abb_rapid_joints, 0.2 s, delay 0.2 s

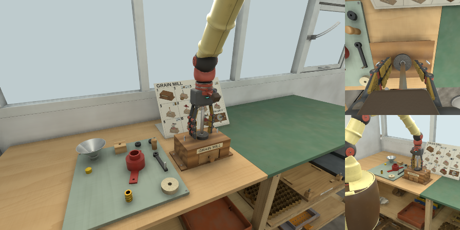R joints 31 36 23 81 0 41 -10, 586 -329 106, -1 0 -100, -35 -94 0, 70. Torso joints 342. Base. Camera 231 163 428, 68 -63 -38, -69 -73 -2
MoveAbsJ [30.7,35.6,22.7,81.2,0.0,40.5,-10.2], vmax, fine, tool0;
g_MoveTo 70.3;
Set_torso [342.5];
Set_base [0.0,0.0,0.0];

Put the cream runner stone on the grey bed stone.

MoveAbsJ [30.7,32.1,21.4,82.4,0.0,44.2,-10.2], vmax, fine, tool0;
